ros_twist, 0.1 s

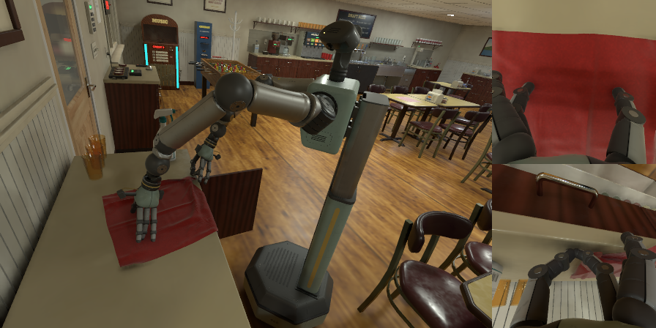R 550 273 918, 24 50 -84, -91 42 0, 0, tips 0 -6 145, 23 78 145, 0 4 148, -23 87 141. L 524 644 916, 19 29 -94, 84 -55 0, 126, tips 0 73 145, 23 -102 129, 0 -71 146, -23 -103 129. Camera -28 1111 1562, 31 -81 -49, -90 -41 11

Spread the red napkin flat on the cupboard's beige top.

right_twist: {linear: {x: 0.000, y: 0.000, z: 0.000}, angular: {x: 0.00, y: 0.00, z: 0.00}}
right_gripper: {position: 0.000}
right_thumb: {thumb_x: 0.000, thumb_y: -0.138, thumb_z: 0.093}
right_index: {index_x: 0.000, index_y: 0.000, index_z: 0.000}
right_middle: {middle_x: 0.000, middle_y: 0.206, middle_z: 0.167}
right_ring: {ring_x: 0.000, ring_y: 0.000, ring_z: 0.000}
left_twist: {linear: {x: 0.063, y: 0.033, z: -0.004}, angular: {x: 0.01, y: -0.01, z: -0.20}}
left_gripper: {position: 0.111}
left_thumb: {thumb_x: 0.000, thumb_y: 0.000, thumb_z: 0.000}
left_index: {index_x: 0.000, index_y: 0.000, index_z: 0.000}
left_middle: {middle_x: 0.000, middle_y: 0.000, middle_z: 0.000}
left_ring: {ring_x: 0.000, ring_y: 0.000, ring_z: 0.000}
